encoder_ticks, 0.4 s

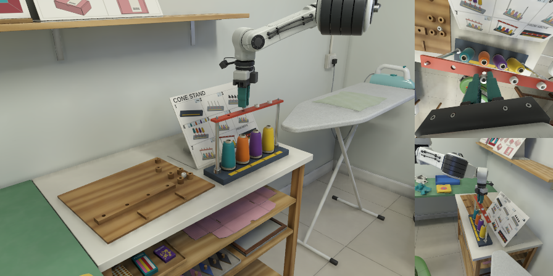R joints 88 95 -111 134 78 -71 -136, 664 -216 1065, 1 0 -100, 5 -100 0, 17. Torso joints 583. Base. Camera 218 852 1396, 45 -81 -38, -88 -48 -2
3054,3125,782,3570,2935,1236,498,17,583,0,0,2048

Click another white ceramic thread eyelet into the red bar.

3061,3124,778,3571,2931,1237,493,0,583,0,0,2048
